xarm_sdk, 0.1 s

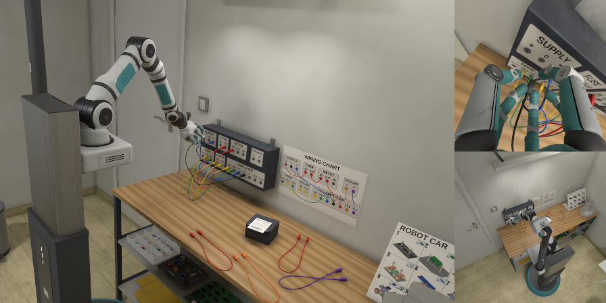R 738 176 1041, 72 -3 -69, -25 -94 -22, 40, tips 0 -37 147, 35 -11 147, 21 30 147, 1 11 145, -8 -10 146. Base. Camera -532 -1284 1688, 68 65 -34, 72 -69 9
arm.set_servo_cartesian([738.3, 175.8, 1040.8, -162.0, -43.4, -27.6])
arm.set_gripper_position(216)
arm.move_thumb(0.0, -36.5, 146.8)
arm.move_index(34.5, -11.2, 146.7)
arm.move_middle(21.4, 29.5, 146.6)
arm.move_ring(1.2, 11.2, 144.6)
arm.move_little(-8.0, -9.7, 146.0)
base.move(0.0, 0.0, 0.0)

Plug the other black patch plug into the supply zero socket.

arm.set_servo_cartesian([753.3, 175.4, 1038.9, -161.9, -43.5, -27.5])
arm.set_gripper_position(132)
arm.move_thumb(0.0, -37.2, 146.8)
arm.move_index(35.4, -10.9, 146.6)
arm.move_middle(21.4, 29.6, 146.5)
arm.move_ring(-1.8, -0.6, 140.7)
arm.move_little(-2.1, 1.5, 141.0)
base.move(-0.1, 0.0, 0.0)
